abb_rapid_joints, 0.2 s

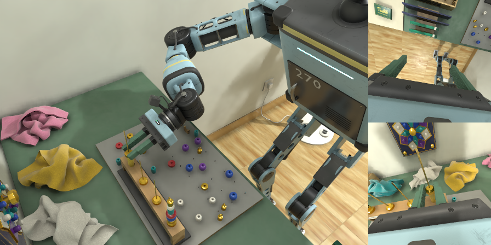R joints 92 38 -79 106 1 -68 -100, 668 -169 137, 94 -1 -34, 0 -100 2, 22. L joints 23 128 29 119 134 -89 40, 356 325 352, 0 0 -100, 0 -100 0, 110. Torso joints 399. Base. Camera 821 311 743, -40 -57 -72, -82 57 0
T_ROB_R: MoveAbsJ [92.2,38.3,-79.2,105.9,1.5,-67.8,-100.0], vmax, fine, tool0;
T_ROB_R: g_MoveTo 21.6;
T_ROB_L: MoveAbsJ [23.5,128.1,28.7,118.8,133.9,-88.9,39.7], vmax, fine, tool0;
T_ROB_L: g_MoveTo 110.0;
Set_torso [399.4];
Set_base [0.0,0.0,0.0];

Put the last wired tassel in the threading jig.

T_ROB_R: MoveAbsJ [91.2,38.3,-79.5,105.5,0.3,-67.2,-99.3], vmax, fine, tool0;
T_ROB_R: g_MoveTo 12.3;
Set_base [0.0,-0.2,0.0];
